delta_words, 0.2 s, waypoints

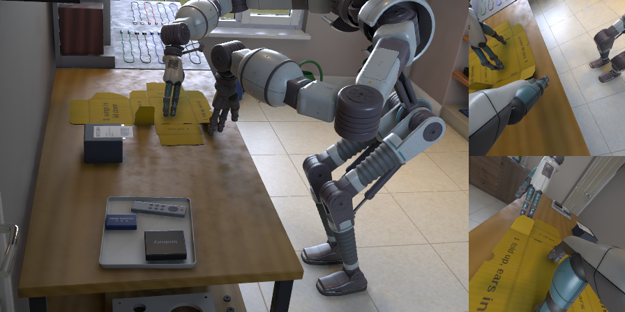R -141 852 1918, -2 100 -2, -4 -2 -100, 119, tips 23 -11 151, 30 130 154, 6 132 154. L 64 807 1623, 22 84 -50, 34 -54 -77, 35, tips 72 -128 91, 37 -177 119, 7 -190 125. Base. Camera 1633, 4 48 88, 100 -9 0

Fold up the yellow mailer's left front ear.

R right 1 down 15 away 2 tipaway 2 tipright 1 close 1t503502501i500500500m500497502 L left 5 down 9 away 14 tipaway 0 close 1t500500500i501500500m500501500 B500500500
